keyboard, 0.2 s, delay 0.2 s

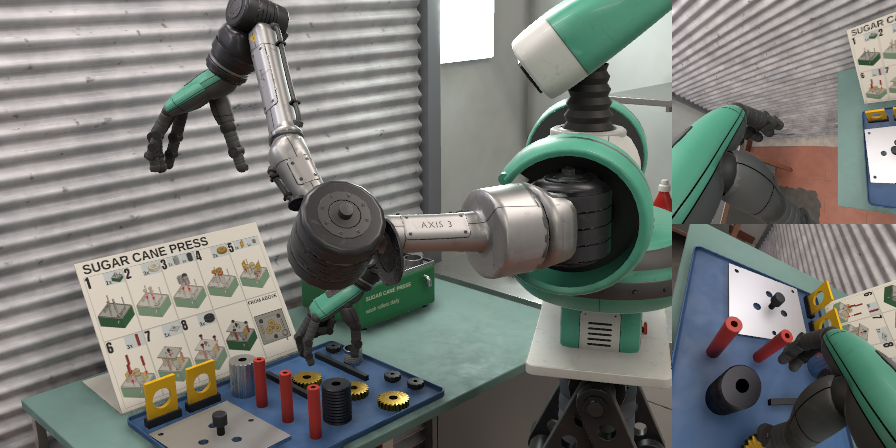R -32 620 1374, -1 100 1, -98 0 -22, 67, tips 15 6 124, 24 88 125, 6 88 125, -10 40 66, -21 39 60. L -194 213 1127, 0 100 0, 95 0 -33, 96, tips 15 12 123, 21 -106 124, 4 -106 125, -13 -107 122, -28 -104 102. Base. Camera 739, -1 26 96, 100 4 0

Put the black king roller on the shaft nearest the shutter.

R> d1 f2 s1
